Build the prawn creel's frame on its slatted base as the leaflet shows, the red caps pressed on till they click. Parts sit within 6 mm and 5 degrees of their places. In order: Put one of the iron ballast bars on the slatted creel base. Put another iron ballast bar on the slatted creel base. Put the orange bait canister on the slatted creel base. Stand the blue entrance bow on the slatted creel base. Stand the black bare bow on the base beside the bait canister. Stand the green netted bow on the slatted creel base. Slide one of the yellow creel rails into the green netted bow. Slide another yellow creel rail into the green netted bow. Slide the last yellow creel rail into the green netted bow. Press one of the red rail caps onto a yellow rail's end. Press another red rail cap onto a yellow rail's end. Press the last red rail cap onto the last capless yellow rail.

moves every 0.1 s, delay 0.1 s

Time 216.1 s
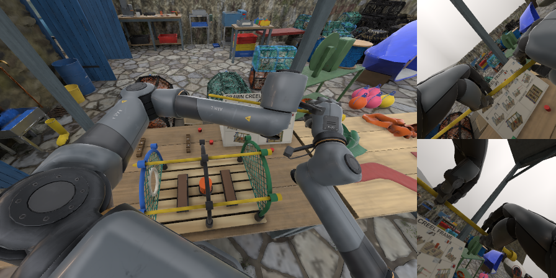C548 R581571345528549583510413548008t517535624i525560625m506559625r486561621e594611220 L552569356510591539468540414004t517466624i524445624m506445625r487446621e452555335

Rt500501500i499495500m500494500r500496500
Rt501506498i500497499m500498499r501493500
Rt502514495i500495497m500497497
Rt503522492i499492496m500496497
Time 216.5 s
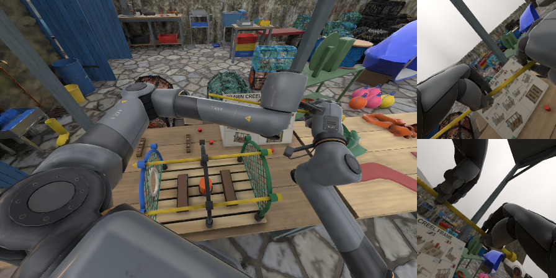C548 R581571345528549583510413548006t517535624i524558625m506557626r487555621e594611220 L552569356510591539468540414004t517466624i524445624m506445625r487446621e452555335

Rt502521492i499491496m500495497r500497499
hold
R500499500r500496498
Ri499491497
hold
Lt501485495i499509496m500504498r500501500
Lt500495499i500503499m500501500
L499499499t500501500i500499500m500499500r500499500
Lt500501500i500499500m500499500r500499500
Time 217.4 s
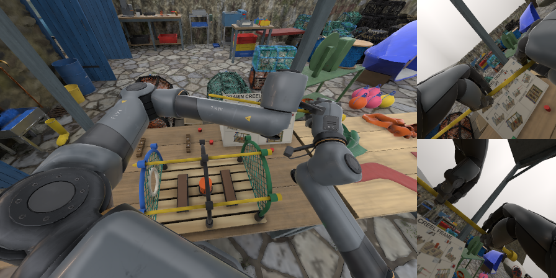C548 R581571346529549582509413548004t516536624i524557624m506557625r487556621e594611220 L552569356510591539468540414006t517467624i524444625m506444625r487446621e451555335

Lt500501500i500498500m500498500r500498500
Lt500502500i500498500m500497500r500497500
L500499500t500505500i501494500m500493500r499493500
L500495498t500509499i501490500m500489500r499490500
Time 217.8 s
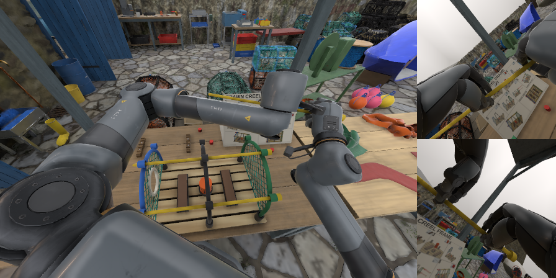C548 R581571346529549582509413548004t516537624i524557624m506557625r487556621e594611220 L552569355510591539469540414011t517469624i525441625m506441625r487443621e451555335

L499490496t500513499i501485500m500485500r499486500
L498484493t500513499i501485500m500485500r499484500e502489501
L497479491r499487500
L497481492t500504500
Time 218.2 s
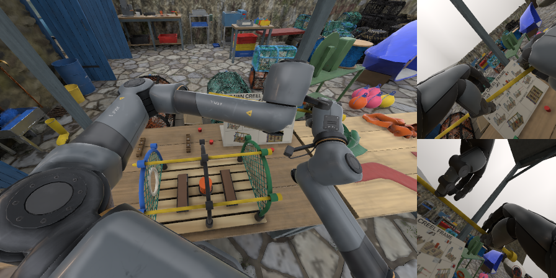C548 R581570346528549582510413548004t516537624i524557624m506557625r487556621e594611220 L551563353510591539469540414042t517483623i526424625m506424625r485426621e452552335

R501499500 L499487494
R507500502500499500500 L499494497
R516501504500497500500e508492493 L500498499
R530503508500494500500e515486489
